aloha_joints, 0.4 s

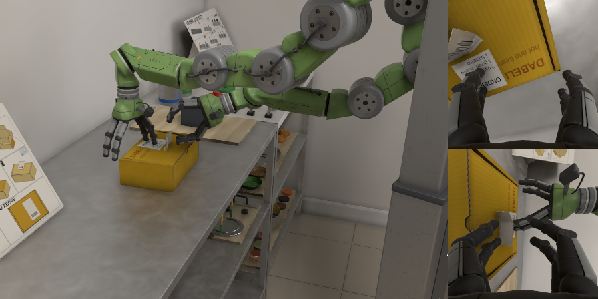R joints -22 -22 60 55 48 -37 -28, 603 101 148, 68 63 -37, 32 19 93, 53, tips 18 -49 147, 18 19 146, -18 20 147, -18 -49 146. L joints 1 44 24 22 36 -110 -58, 674 205 91, 0 -1 -100, 5 100 -1, 126, tips 19 74 147, 18 -73 147, -18 -75 146, -18 74 147. Torso joints 761. Base. Camera -418 1240 720, 55 -74 -39, -80 -60 3
[0.018, 0.768, 0.427, 0.382, 0.632, -1.915, -1.019, 1.00, 0.019, 0.074, 0.147, 0.018, -0.073, 0.147, -0.018, -0.075, 0.146, -0.018, 0.074, 0.147, -0.383, -0.379, 1.043, 0.961, 0.833, -0.645, -0.485, 0.42, 0.018, -0.049, 0.147, 0.018, 0.019, 0.146, -0.018, 0.020, 0.147, -0.018, -0.049, 0.146, 0.761, 0.000, 0.000, 0.000]

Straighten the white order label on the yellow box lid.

[0.012, 0.771, 0.416, 0.380, 0.614, -1.909, -1.017, 1.00, 0.019, 0.074, 0.147, 0.018, -0.071, 0.148, -0.018, -0.072, 0.147, -0.018, 0.074, 0.147, -0.382, -0.397, 1.051, 0.975, 0.834, -0.650, -0.483, 0.42, 0.018, -0.050, 0.147, 0.018, 0.019, 0.146, -0.018, 0.019, 0.147, -0.018, -0.049, 0.146, 0.761, 0.000, 0.000, 0.000]
